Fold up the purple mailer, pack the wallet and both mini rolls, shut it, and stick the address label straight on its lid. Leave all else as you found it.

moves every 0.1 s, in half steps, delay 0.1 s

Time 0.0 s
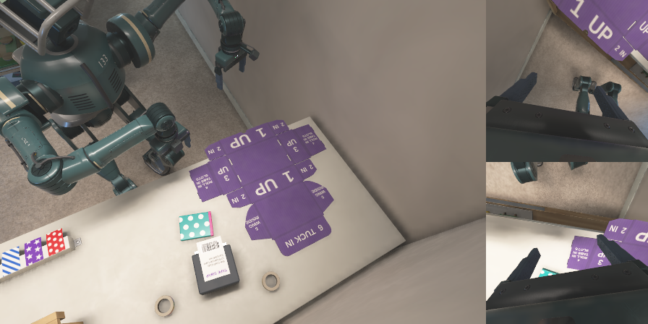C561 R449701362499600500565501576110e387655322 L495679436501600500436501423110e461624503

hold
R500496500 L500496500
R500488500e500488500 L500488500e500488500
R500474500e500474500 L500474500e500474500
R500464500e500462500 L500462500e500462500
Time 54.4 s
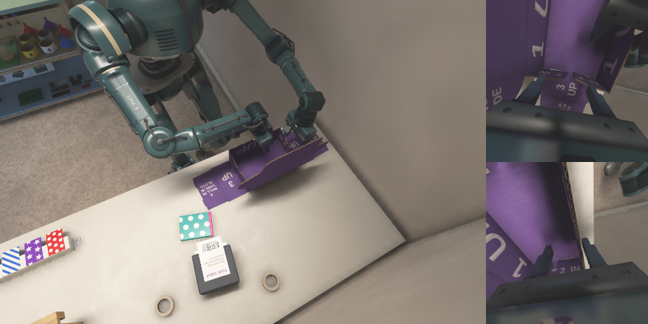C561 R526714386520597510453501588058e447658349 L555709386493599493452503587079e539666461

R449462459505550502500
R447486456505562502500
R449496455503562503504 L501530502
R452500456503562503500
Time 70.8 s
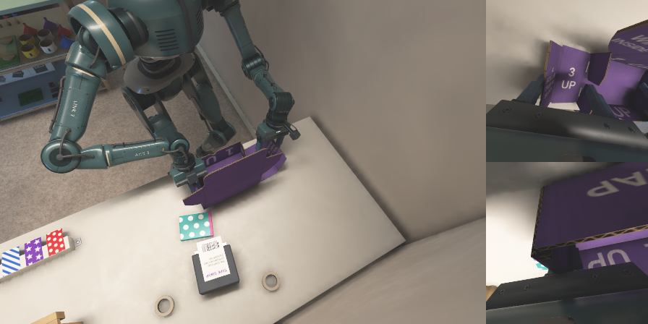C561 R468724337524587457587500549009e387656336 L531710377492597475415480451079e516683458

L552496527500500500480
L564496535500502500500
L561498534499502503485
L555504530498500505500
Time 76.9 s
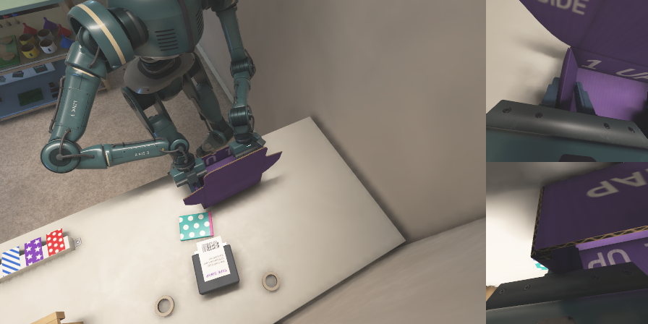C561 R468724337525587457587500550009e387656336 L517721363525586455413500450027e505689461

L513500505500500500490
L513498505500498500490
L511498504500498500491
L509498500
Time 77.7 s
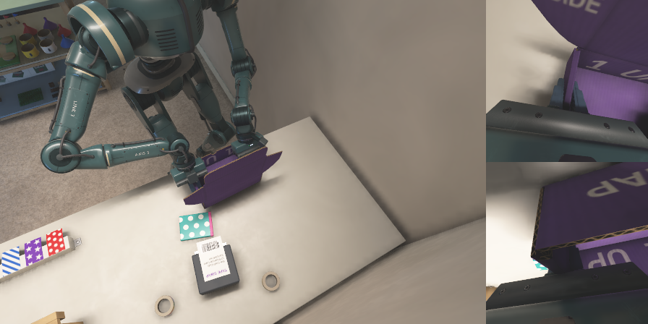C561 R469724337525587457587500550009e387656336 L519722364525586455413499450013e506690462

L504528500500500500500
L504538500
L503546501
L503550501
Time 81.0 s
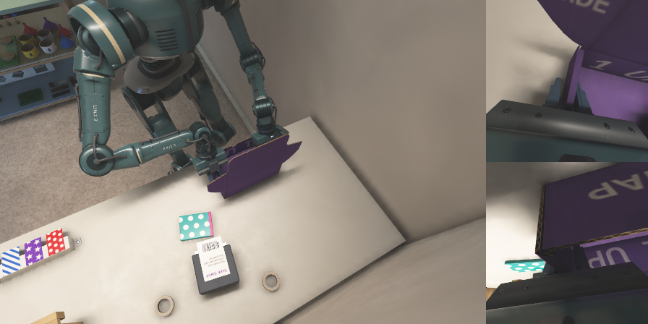C561 R486722348526586456587500549025e405664339 L537722374525586455413500450022e515689472

R482392528500498500500e507470481 L491450515
R481408506500486504513 L492448517
R479434472502468510500 L492450517502500499503
R480462445505456511517 L492452517
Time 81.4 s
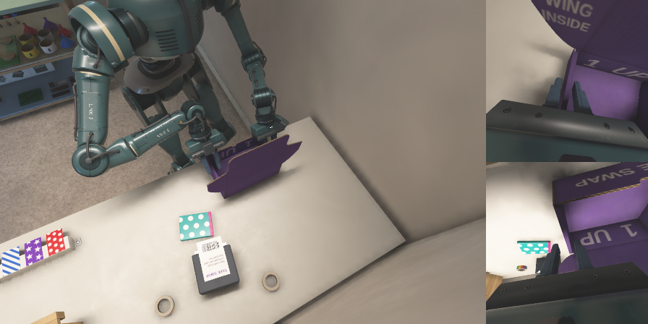C561 R482701352527586457585500553033e405657334 L535711378525586455413499450022e516689473

R481482434507450510500 L492450517
R480494432505448511516 L500454524500502500504
R480498432505448511500 L510464533503502501500
R481502434505448511516 L520476539506500504506
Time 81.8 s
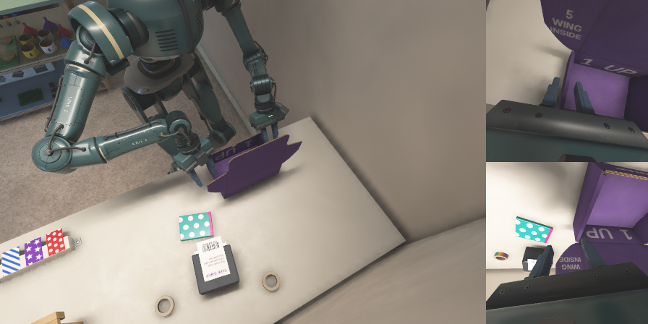C561 R478696339532590471562504579059e389645331 L534701382525586455413500451029e518688473

R481508434505448511500 L526484543506500504500
R479516435505448511517 L529492546506500504506
R481528438505448511500 L529496546508500503500
R480546441505448511517 L531498545508500503505
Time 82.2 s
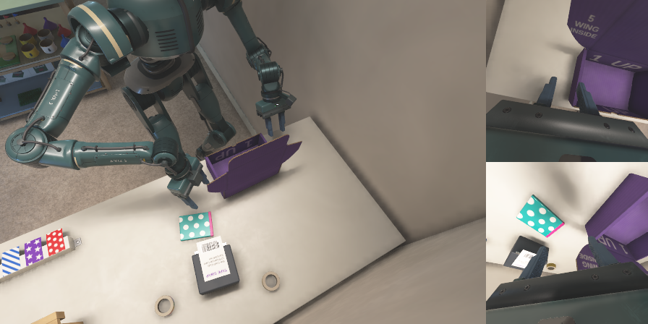C561 R473698325533593487528504596083e381638332 L539697391523588459413500451042e522687478

R483564446505448511500 L533498544506500504500
R483570453504454509510 L530498542506500504503
R487558466503464507500 L520498530505500502500
R491536480502476504500e518506496 L513500518
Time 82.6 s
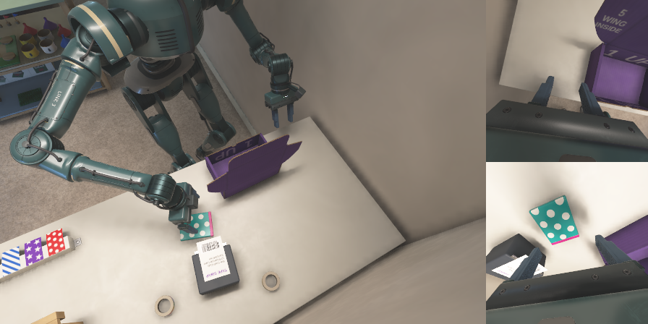C561 R469710313528596502492501600106e384641331 L546696400521591463413500451050e525685484

R496516491 L507500510503500501500
R498502496498498501500
hold
hold
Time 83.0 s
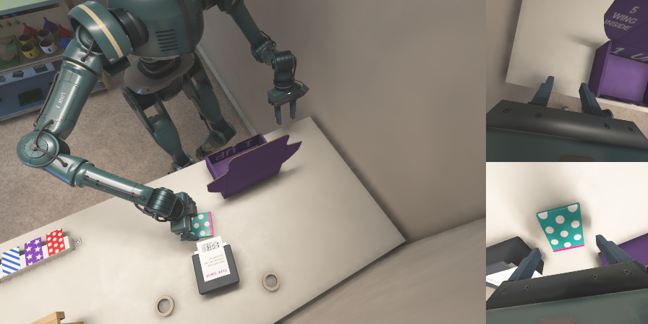C561 R468714311526596505482500598106e386641331 L547696403520592465413500451050e526685485

hold
hold
R500498500
hold
R502498499
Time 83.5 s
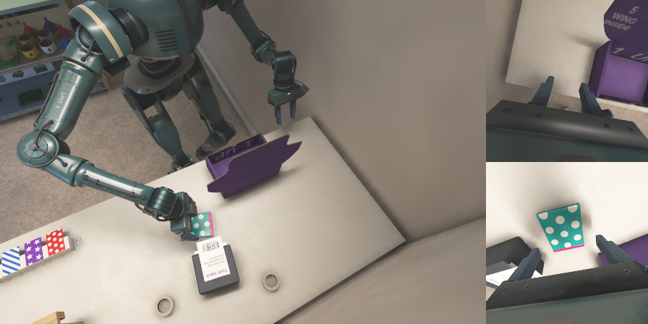C561 R468714311526597505482500598106e386641331 L547696403520592465413500451050e526685485

hold
hold
R501530497
R501558493
R500562496
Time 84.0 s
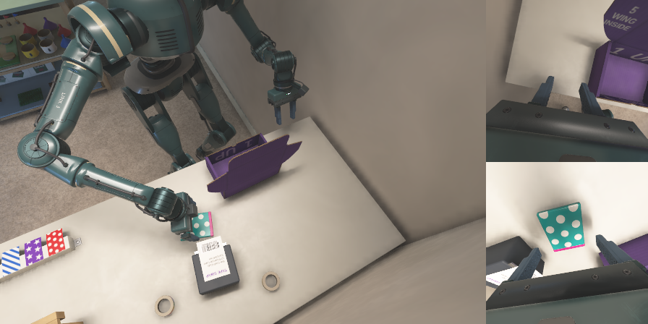C561 R468716310526597505482500598106e387642331 L547696403520591465413500451050e526685485

R499542498500500500495
R501524502
R500510500498500501495
R500504500498500501495
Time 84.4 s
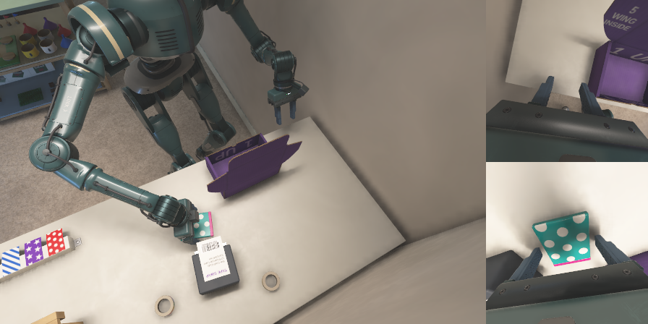C561 R468726310525597505482499598101e389646332 L547696403520592465413500451050e526685485

R500502500500500500500
R500502500500500500495
hold
R500500500500500500495
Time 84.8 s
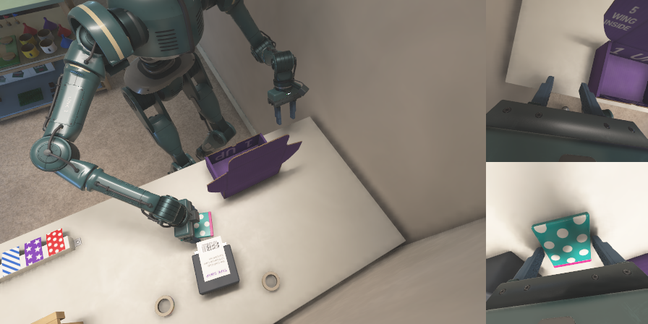C561 R468727310525597504482500598091e390647332 L547696403520592465413500451050e526685485

hold
R500500500500500500495
hold
hold
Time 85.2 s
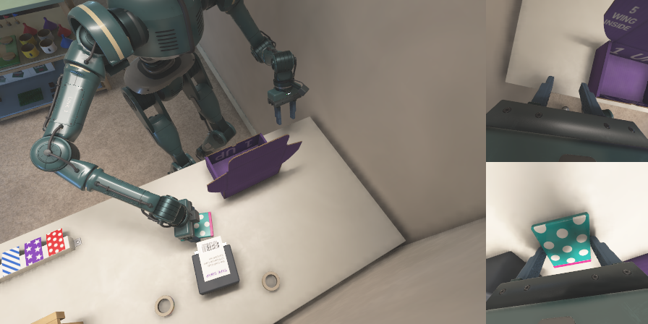C561 R468727310525597504482500598085e390647332 L547696403520592465413500451050e526685485

hold
R500500500500500500495
hold
R500500500500500500504
hold
R499478503
R495430509500502500500
R490392518500504500500
R482382532500506500500
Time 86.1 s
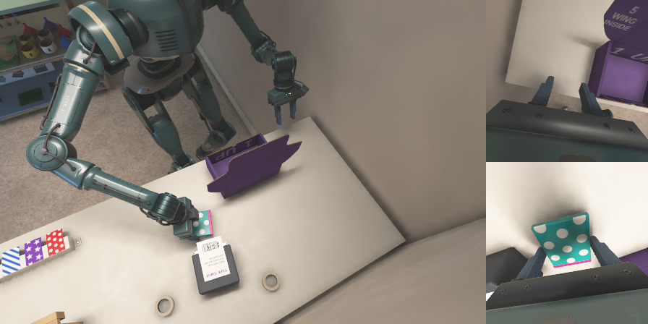C561 R468720310525597504483500598084e387644331 L547696402520592465413500451050e526685485

R471396548502510499500
R460414566502518499500
R452436583501526502500
R445468597501534502500
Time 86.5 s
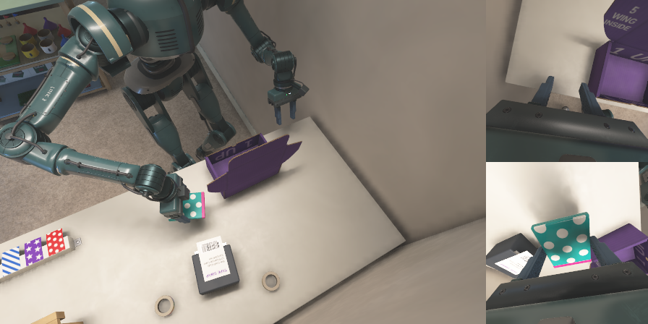C561 R462698320526597502491500600084e376634333 L547696402520592465413500451050e526685485

R461492603500542500500
R500502603500550500500
R545506591503556501500e568540471
R585506567502554499500
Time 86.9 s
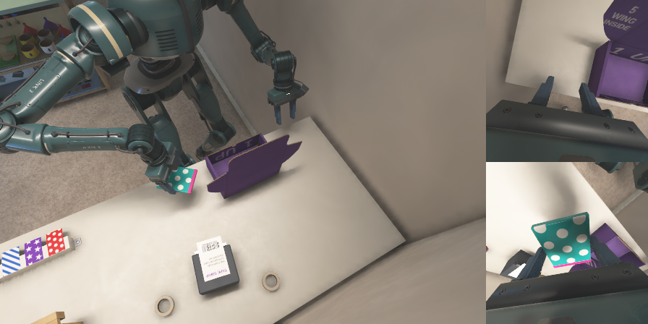C561 R456694341525597494521501598084e369631336 L547696403520591465413500451050e526685485

R608506550500552500500
R615506547500550500500
R615504547500550500500
R611504547500548500500
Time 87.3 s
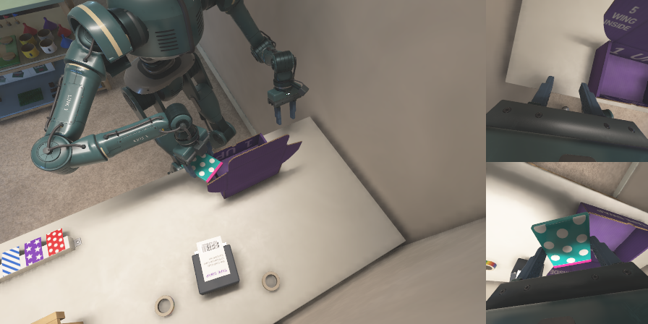C561 R476695354521597485556501583084e398645330 L547696403520592465413500451050e526685485

R610510545499548498500
R607522544501546497500e630530545
R587548538501538497500e598530548
R555584526499524498500e552538542
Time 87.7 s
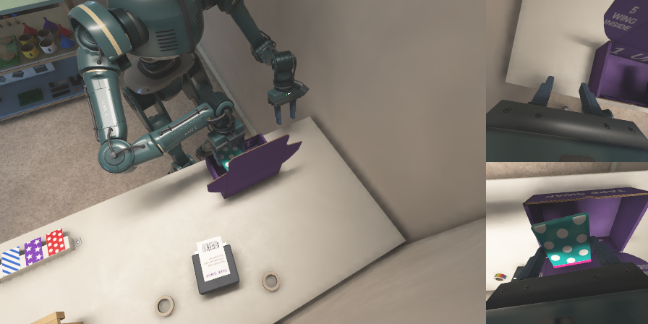C561 R500698363514597479581501558084e429653336 L547696403520592465413500451050e526685485

R525600513499510498500e515542533
R508588503e496534520
R502568499502500499500e492524512
R501554493
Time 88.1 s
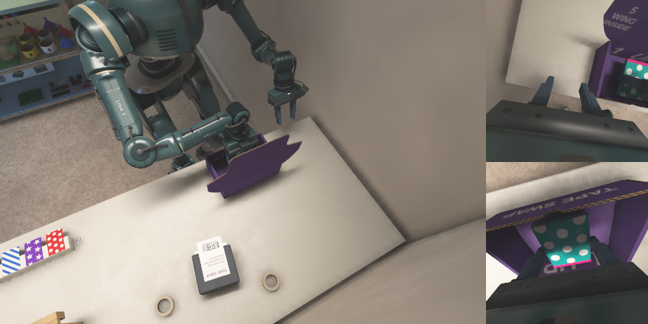C561 R508716366512597477587501549084e435661343 L547696402520591465413500451050e526685485

R504540489
R506528489
R505516491
hold
